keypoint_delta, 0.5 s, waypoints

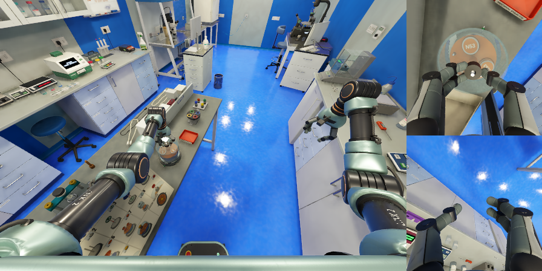R 526 476 430, 2 100 8, -46 -6 88, 45, tips 0 -31 146, 12 30 147, -12 31 147. L -227 661 523, 0 100 0, 100 0 -1, 22, tips 0 20 145, 12 -19 146, -12 -19 146. Base. Head 0 48. Camera 808, 0 75 67, 100 0 0

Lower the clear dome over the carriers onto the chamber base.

R500500500502500496498500504t500501500m500500500 L501512500484500501514500501t500487495i500511496m500510497 B500500500 E501500
